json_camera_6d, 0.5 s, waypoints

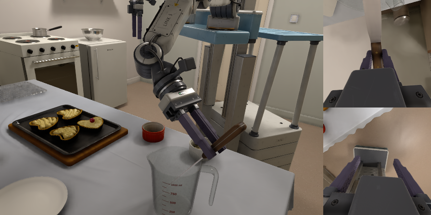R -120 -348 1111, -4 92 39, -36 -38 85, 80. L 102 81 446, 54 77 -34, 74 -24 63, 22. Camera 471, 4 -92 -39
{"right": {"position": [-0.120, -0.348, 1.111], "rotation": [-0.931, 0.107, -0.349, -0.362, -0.382, 0.850], "gripper": 0.080}, "left": {"position": [0.102, 0.081, 0.446], "rotation": [-0.411, 0.588, 0.697, 0.737, -0.237, 0.634], "gripper": 0.022}}

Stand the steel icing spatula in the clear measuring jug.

{"right": {"position": [-0.120, -0.348, 1.111], "rotation": [-0.931, 0.107, -0.349, -0.362, -0.382, 0.850], "gripper": 0.080}, "left": {"position": [0.095, 0.103, 0.463], "rotation": [-0.411, 0.587, 0.697, 0.737, -0.236, 0.633], "gripper": 0.013}}
